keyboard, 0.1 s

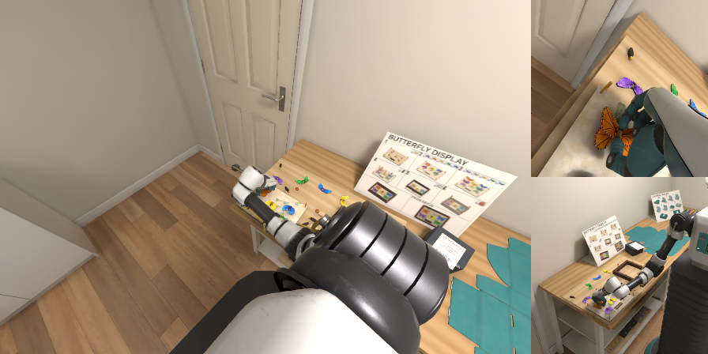R -9 711 531, -4 100 -3, 60 5 80, 6, tips 18 32 107, 18 61 108, 6 45 64, -10 42 58, -22 41 52. Base. Head -46 49. Camera 739, 0 75 66, 100 0 0

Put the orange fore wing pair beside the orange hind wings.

> x6
